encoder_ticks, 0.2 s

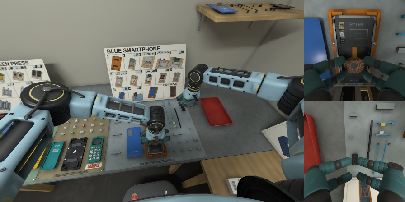R joints 90 51 -106 91 89 -74 -50, 508 -266 76, 0 0 -100, -1 100 0, 8, tips 18 -12 109, 19 12 109, -19 12 109, -19 -13 109. L joints 87 3 -114 98 -97 67 5, 345 -54 23, 0 0 -100, -1 -100 0, 33, tips 19 25 110, 19 -25 110, -19 -25 110, -19 25 110. Torso joints 686. Base. Head -8 50. Camera 130 -12 599, 64 -8 -77, -13 -99 0
3068,2628,844,3085,3061,1207,1475,8,18,-12,109,19,12,109,-19,12,109,-19,-13,109,3040,2088,757,3160,948,2809,2109,33,19,25,110,19,-25,110,-19,-25,110,-19,25,110,686,0,0,2048,1962,2617

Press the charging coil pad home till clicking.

3068,2628,844,3085,3061,1207,1475,8,18,-12,109,19,12,109,-19,12,109,-19,-13,109,3034,2086,752,3157,944,2806,2110,24,19,19,107,19,-16,105,-19,-16,106,-19,16,106,686,0,0,2048,1962,2616
